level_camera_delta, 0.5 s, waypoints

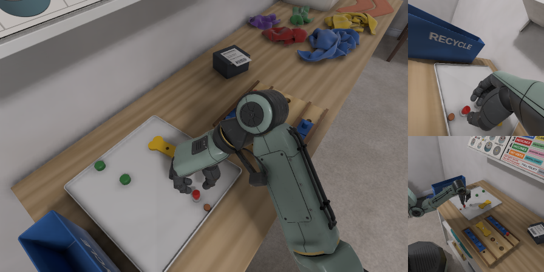R -32 490 242, 1 100 0, -100 1 1, 25, tips 19 34 149, 31 79 150, 8 78 149, -13 48 79. Base. Camera 573, -2 78 63, 100 3 0

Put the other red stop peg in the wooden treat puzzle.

R497506497500499500499t500500499i500499500r500500500 B500500500
